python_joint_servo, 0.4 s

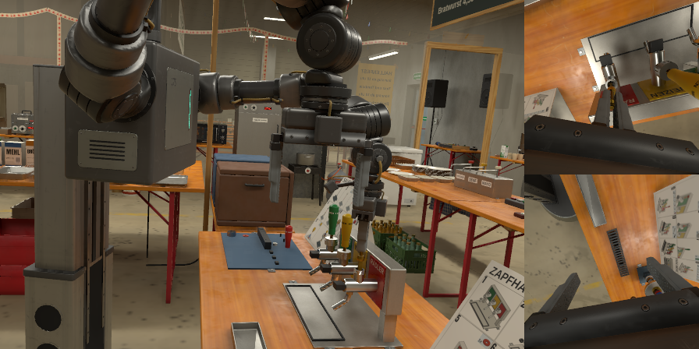R joints 141 47 -135 122 -69 25 -124, 437 -361 1170, 0 0 -100, 99 17 0, 110. L joints 97 -2 -113 73 -70 14 150, 567 29 988, 0 0 -100, 26 97 0, 7. Torso joints 824. Base. Camera 409 -988 1287, -8 99 -15, 99 9 7
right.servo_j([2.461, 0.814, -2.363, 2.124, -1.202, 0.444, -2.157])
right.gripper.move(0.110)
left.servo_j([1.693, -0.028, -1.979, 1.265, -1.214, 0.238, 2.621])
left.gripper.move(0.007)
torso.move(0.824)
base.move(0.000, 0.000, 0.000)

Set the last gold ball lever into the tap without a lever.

left.servo_j([1.630, -0.038, -2.001, 1.229, -1.182, 0.196, 2.602])
left.gripper.move(0.004)
